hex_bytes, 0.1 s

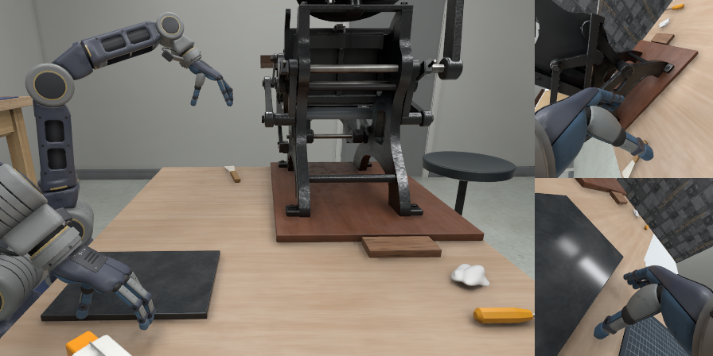R -226 351 443, 2 100 6, 100 -2 -4, 81, tips 13 -11 103, 18 89 104, 3 90 105, -10 89 102. L -156 105 1018, 0 100 0, -100 0 -1, 81, tips 13 10 103, 18 -89 104, 3 -89 105, -11 -90 102. Camera 387, 0 31 95, 100 0 0

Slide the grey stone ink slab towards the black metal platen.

8047FF8188008008000008008008008008008008008008008008008007DF7FC82A8008008000008007E0806800820806800826800800826800
